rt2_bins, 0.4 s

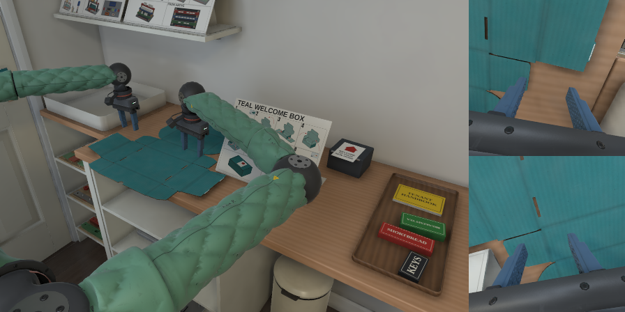R 831 85 52, 1 7 -100, 10 99 7, 60. L 863 418 53, -1 -7 -100, 9 99 -7, 59. Base. Camera -24 -576 661, 75 43 -51, 50 -87 1

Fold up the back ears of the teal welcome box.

0 131 139 119 122 129 132 115 128 127 129 128 128 128 117 128 128 128
